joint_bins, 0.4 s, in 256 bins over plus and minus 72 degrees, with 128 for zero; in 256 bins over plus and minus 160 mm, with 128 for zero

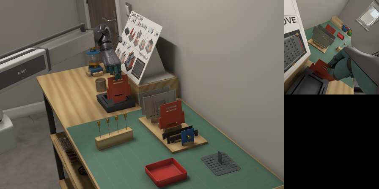R joints -15 88 297 -31 -109 125, 779 87 165, 5 -2 -100, -41 -91 0, 0, tips 15 41 122, 23 53 121, 6 54 122, -8 28 64, -17 30 56. Torso joints 706. Base. Camera -549 -1551 964, 61 68 -39, 71 -69 -9

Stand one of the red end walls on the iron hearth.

128 128 130 128 128 126 0 128 128 128 128 128 128 128 128 128 128 128 128 128 128 128 128 128 128 128
